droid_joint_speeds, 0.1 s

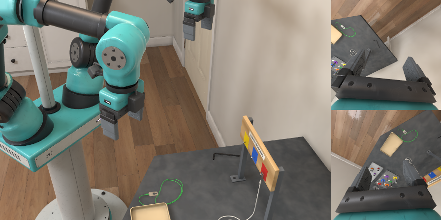R joints -16 26 80 -20 83 18, 623 -232 396, -5 -2 -100, -4 100 -2, 77. L joints -19 12 97 -19 79 23, 521 253 424, 0 0 -100, 0 100 0, 94. Camera 1095 -705 914, -48 65 -59, 81 59 -1

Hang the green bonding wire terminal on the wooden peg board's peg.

[-0.09, 0.18, 0.34, -0.10, -0.22, -0.11, 0.26, 0.00, 0.00, 0.00, 0.00, 0.00, 0.00, 0.00]
